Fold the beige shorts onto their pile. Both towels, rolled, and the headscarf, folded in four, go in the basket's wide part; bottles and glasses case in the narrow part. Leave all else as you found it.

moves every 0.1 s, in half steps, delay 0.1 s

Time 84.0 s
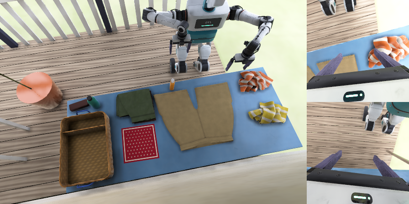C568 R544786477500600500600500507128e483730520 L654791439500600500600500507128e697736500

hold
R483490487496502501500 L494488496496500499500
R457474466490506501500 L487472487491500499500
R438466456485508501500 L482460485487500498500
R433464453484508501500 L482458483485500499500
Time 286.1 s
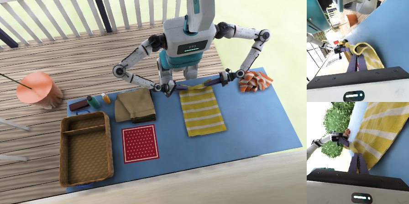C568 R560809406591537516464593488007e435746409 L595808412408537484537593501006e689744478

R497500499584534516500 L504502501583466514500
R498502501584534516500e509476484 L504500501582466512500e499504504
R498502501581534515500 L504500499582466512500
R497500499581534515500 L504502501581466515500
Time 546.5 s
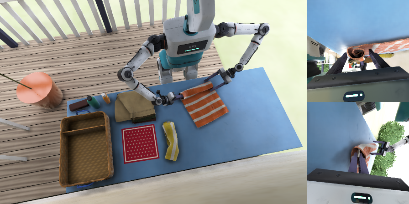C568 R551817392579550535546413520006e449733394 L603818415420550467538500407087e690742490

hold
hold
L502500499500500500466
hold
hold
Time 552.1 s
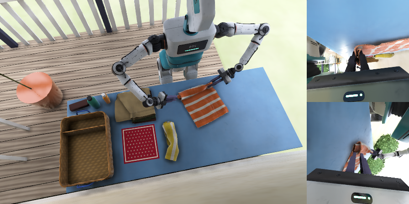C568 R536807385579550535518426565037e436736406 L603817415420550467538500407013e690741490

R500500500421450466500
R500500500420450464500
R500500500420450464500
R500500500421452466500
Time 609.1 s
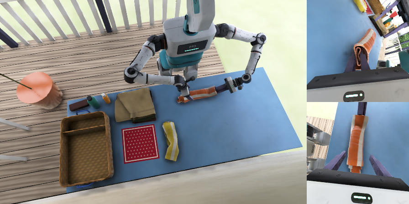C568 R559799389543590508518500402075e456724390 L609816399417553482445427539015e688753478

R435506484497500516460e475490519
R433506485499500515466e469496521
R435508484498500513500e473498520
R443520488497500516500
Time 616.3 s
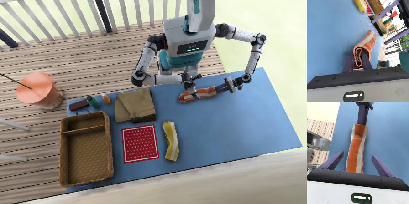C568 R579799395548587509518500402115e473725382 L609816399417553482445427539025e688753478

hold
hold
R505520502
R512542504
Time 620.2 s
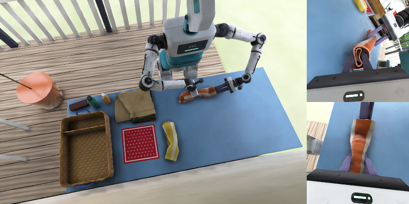C568 R586820398549586509518500402038e482737380 L609816399417553482445427539025e688753478

R500500500500500500490
hold
hold
hold
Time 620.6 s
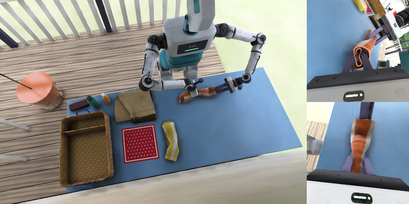C568 R586820398550586509518500402025e482737380 L609816399417553482445427539025e688753478

hold
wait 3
L514496504
L527494505
L532492508
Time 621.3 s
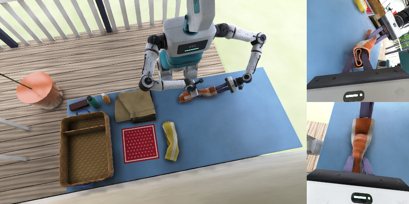C568 R586820398550586509518500402025e482737380 L612815400417553482445427539025e688752479

L532492506
L534492505
L532492506
L532492506
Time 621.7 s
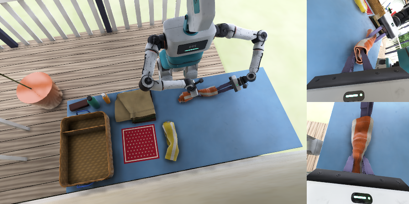C568 R586820398550586509518500402025e482737380 L619813401417553482445427539025e689750482

L532490506
L530482507498502501500
L528476507496504499500
L527472505493504498500
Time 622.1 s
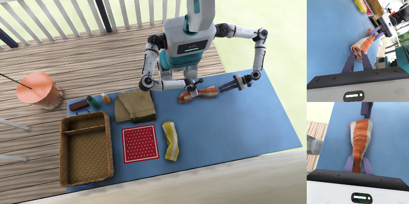C568 R586820398550586509518500402025e482737380 L626810403417553483445427541025e689747485

L527470504493504498500
L527470505494504500500
L525474506496504499500
L516484503497502499500
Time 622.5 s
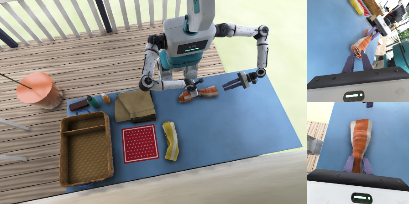C568 R586820398550586509518500402025e482737380 L632803404417553482446430546025e689743487

hold
hold
hold
R497484497 L506484500496506493500
R494466494 L513468502491510486500
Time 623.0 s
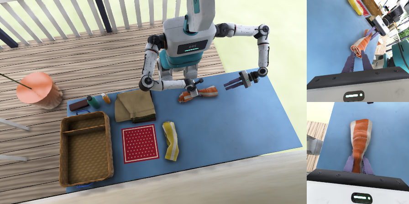C568 R586819398549586509518500402025e482736380 L633802404417553483445431547025e690743488

R494456494 L513462502490512482500
R496456495 L513462502490514482500
R496456493 L513464502490514482500
R496456493 L515464501490512484500
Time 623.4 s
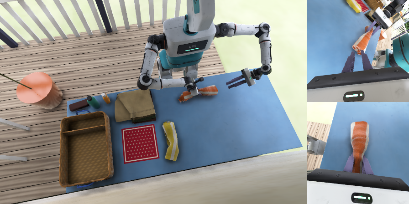C568 R584810396549586509518500402024e479731380 L636794405423563486442443558025e690740489

R494456494 L515462501490514484500
R493458492500502500500 L513462502488514483500
R485460480500510500500e482472508 L509470501487520486500
R477460470500518500500 L505476502485526486500
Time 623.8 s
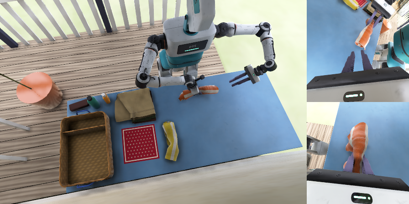C568 R583801394550586508516500401024e475726382 L639786405431571487442456569025e690739488

R473460465500522500500 L503476501483528487500
R471460465499522498500 L501476502483528487500
R471460464499524498500 L501478502483528487500
R471460464500524500500 L502478499483528487500
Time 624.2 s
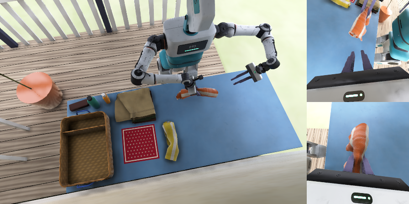C568 R577792387551586500500500400024e467721385 L640781405436577492455471584025e690739484

R473460465500522500500 L502478499483528487500
R473460465499522498500 L503476501483528487500
R471460464499524498500 L503476501483528487500
R471460464500524500500 L503476501483528487500
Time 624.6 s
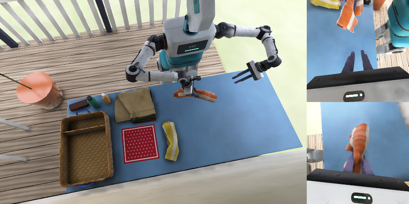C568 R570783379551586491482500402024e460718389 L640775406443582495472487595025e690740480

R471462464500522500500e479476518 L503478501483528487500
R471460464500522500500 L502478499483528487500
R471460464500524500500 L504476499483528487500
R471460465499524498500 L502476499483528487500
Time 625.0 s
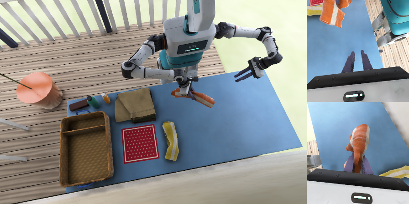C568 R564774371549585482466500406024e456713392 L641770405451587495493502600025e690739477

R471460465497524499500 L502478499483528487500
R472462467498520501500 L502478499483526487500
R482478479500512500500 L502486499491516492500
hold
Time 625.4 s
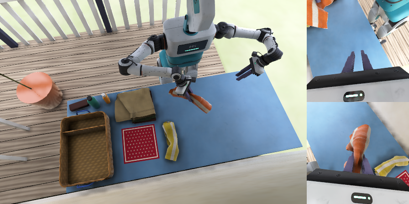C568 R558766364546585474451500413024e453711395 L641765405458591492513514598025e690738474

L500500500500500500500
hold
hold
hold
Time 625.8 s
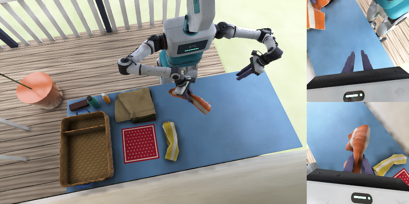C568 R558766363546585474451500413024e453711395 L641765405458591493514514598025e690738474

R500500500500502500500
hold
hold
hold
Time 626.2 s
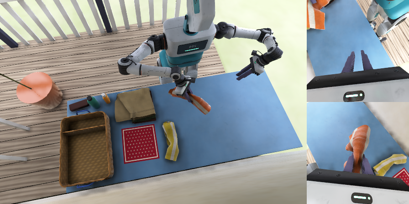C568 R558766363546585474450500413024e453711395 L641765405458591493514514598025e690738474

R490490484500510500500 L503494490494512494500
R480482471497520499500 L504488482487524487500
R476480466497524499500 L503486478484528484500
R476480466498526501500 L503486478482528485500
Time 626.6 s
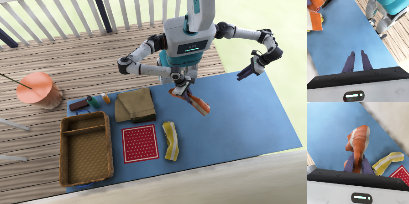C568 R555763359544584469442500418024e452710396 L642764403463593492526519595025e689738469

R476478466498526501500 L505486477482528485500
R476480466499524498500 L505486477484526484500
R476480466499524498500 L505486477485526486500e494490477
R476480466497526499500 L503486478485528486500e496488482
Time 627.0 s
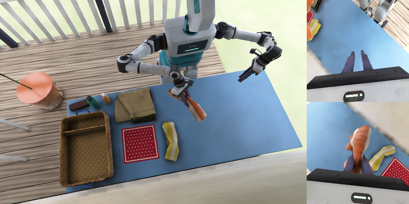C568 R550759352538584461428500431024e452708397 L643760398472595487548526584025e688737464

R478478465498526501500 L503486478484528484500e497486486
R476478466498524501500 L505486477484528484500e499482490
R476478466497524499500 L503484478484528484500
R474480469497524499500e506484504 L503484478482526485500
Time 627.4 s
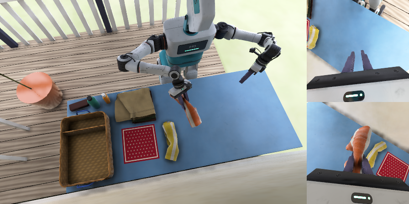C568 R544754344530583454416499445024e453706397 L644757393479596481568528568025e687734461

R476480468497524499508 L502484476483526487500
R476480468498526501500 L504486475485528486500
R476480468498526501500 L504486475484528484500
R474478469497524499500 L503484478484526484500
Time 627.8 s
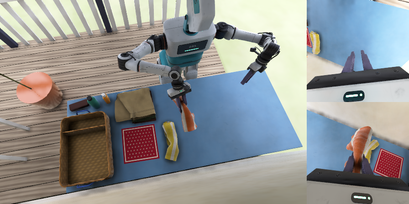C568 R539750337521583448407499462024e455702398 L645754387485595473583527548025e686734458

R474478469497524499500 L501482478485526486500
R477482470499522498500 L501484478485526486500
R487490481500514500500 L501492485490516491500
R494496494
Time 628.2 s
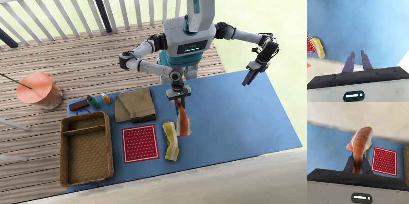C568 R534746330513582444402500478024e457701397 L645751383489593465593522528025e686733457

hold
L501500502
hold
hold
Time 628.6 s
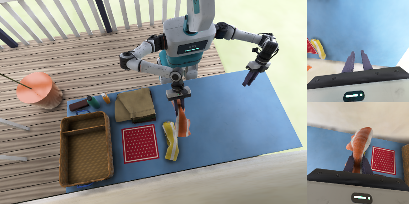C568 R533746330512582444402500479024e457701397 L645750383489593464594522528025e686733457

hold
hold
hold
hold
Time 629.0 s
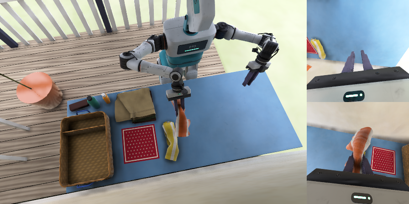C568 R534746330512582444402500479024e457701397 L645750383489593464594522528025e686733457

hold
B499500502
B496500509
B491500519
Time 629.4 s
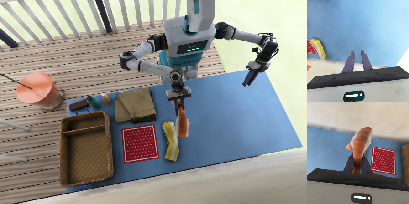C568 R534746330512582444402500478024e458701397 L645751383489593464593522528025e686733459

B486500529
R503498503 L501498504 B482499539
R503498501 B478499548
B474499556
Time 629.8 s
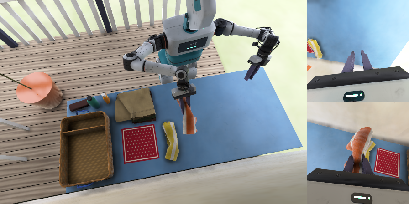C568 R548746336518582446405500469024e466701394 L653750400493593463590522537025e685733482

R503498501 L501500502 B471498563
B468498568
L501500502 B466498573
B465498576
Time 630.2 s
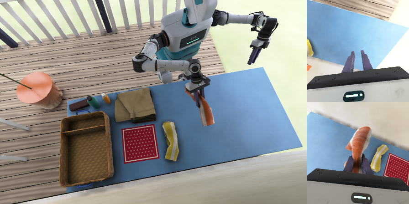C568 R573746350528582450413500451024e482700392 L663750434500593463581522554025e678733523

R501498502499498498500 B464497578
B464497579
L498498501500500500500 B465497578
B466497575
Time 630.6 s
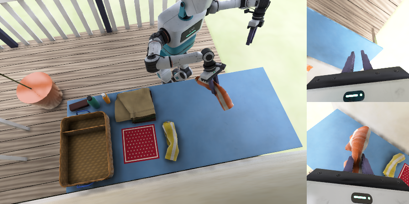C568 R598746375540582459428500431024e500701392 L666750478509593464566522572025e659733568

B467498571
L499500498 B469498566
B472499560
R499500498 B476499552
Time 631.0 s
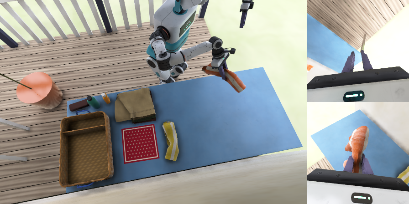C568 R615746401548582468444500417024e515701397 L660750516517593466549522584025e635733601

B480499544
B485499535
R497500499 L501500496 B489500525
R499502498 B493500514
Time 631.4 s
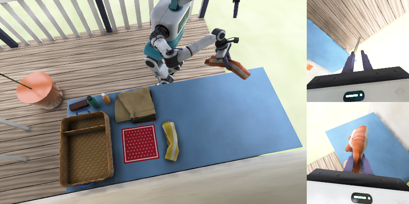C568 R623746417551582474455500411024e523701400 L652750537521593469538522590025e619733616

R499500496 B496500505
L499500498 B493500500
B482500499
R497498503500500500500 B470500500
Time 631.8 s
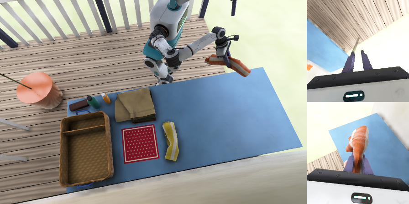C568 R622746420552582475456500410024e519701402 L650751540521593469536522591025e615733618

R495496504 B459500500
B451500500
B444500500
B439500500
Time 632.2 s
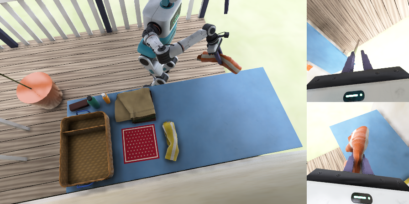C568 R604746428551582475456500410024e501701411 L632750548521593469536522591025e596733627

B436500500
B435500500
B436500500
B440500499
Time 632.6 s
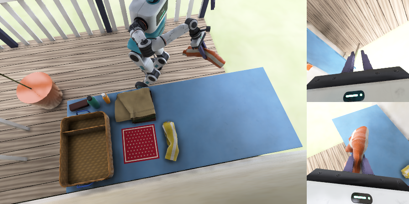C568 R579746440552582475456500410024e475701423 L606750560521593469536522591025e570733640

B446500499
B453500500
B462500500
B472500500
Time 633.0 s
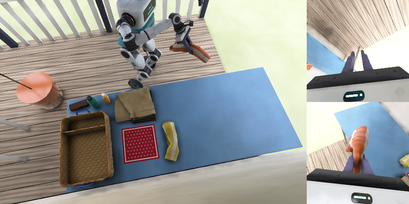C568 R557746450552582475456500410024e456701432 L585750570522593469536522591025e551733649

B483500500
hold
B500500496
B501500490
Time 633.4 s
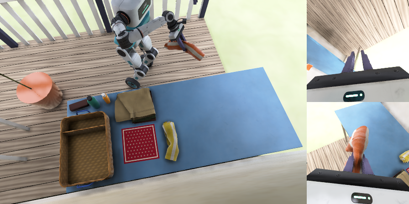C568 R552746453552582475456500410024e451701434 L580750573522593469536522591025e547733650

B500500483
B500500477
R497498499 L499500498 B500500470
B499500464
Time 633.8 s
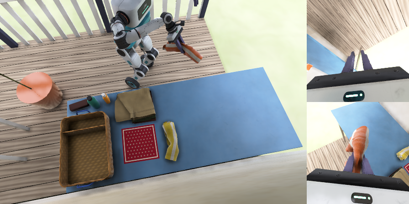C568 R546746446550582472451500413024e443701434 L581750565519593468542522588025e554733643

B499500458
B500500452
L501500497 B500500447
R499502498 L501500497500502500500 B500500442
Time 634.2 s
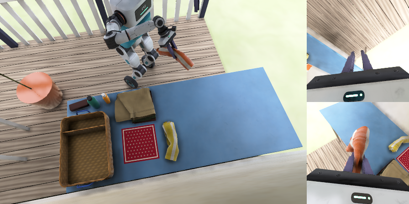C568 R529746434546582466440500420024e424701436 L580750546515593466553522582025e564733626

R497500499500502500500 B500500437
B500500433
B500500429
B500500426
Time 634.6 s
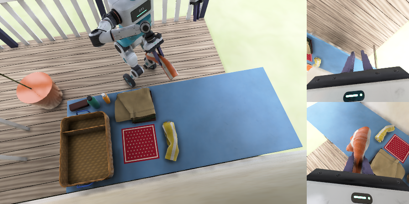C568 R502746419538582457425500434024e399701442 L574750519507593463569522569025e575733600

L499500498 B500500423
B500500421
B500500419
B500500417
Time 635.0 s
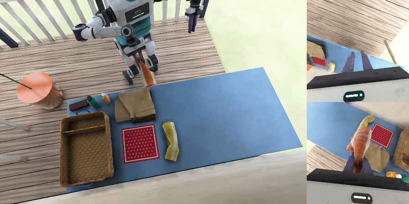C568 R467746410527582449411500454024e372701457 L561750489498593463583522551025e581733567

R498500501 B500500417
B500500417
B500500417
B500500417
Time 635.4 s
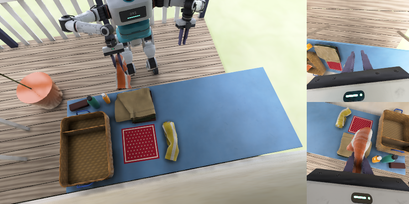C568 R427746409513582444402500478024e347701479 L538750462489593464594522528025e578733532

R500498500501502502500 B500500419
B500500422
B500500424
R500500500 B500500426
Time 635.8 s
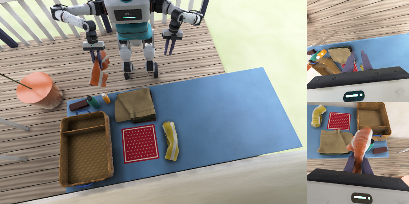C568 R390746418498582443400500503024e331701504 L511750441481593468598522504025e567733500

B500500430
L501500502 B500500434
B500500439
B500500443
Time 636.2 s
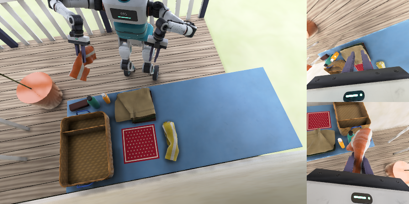C568 R361746432486582445403500524024e322701529 L485750430474593473596522483025e552733476

R502500499 B500500448
B500500454
B500500460
R502498499500500500500 L502500499 B500500465
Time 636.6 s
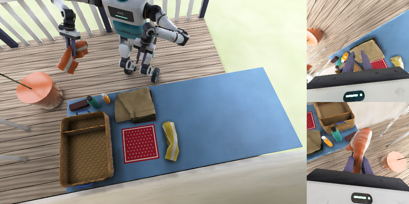C568 R343746446478582448408500539024e318701547 L464750425470593477592522469025e538733462

B500500471
B500500478
L503500501 B500500485
R502500499 B500500492
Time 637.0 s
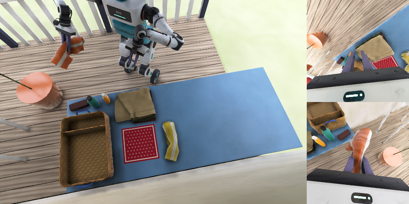C568 R334746455474582449411500546024e318701556 L453750424469593480590522461025e531733455

L502500499 B502500497
B508500500
L499500498500498500500 B518500501
R499502496500500500500 B529500500
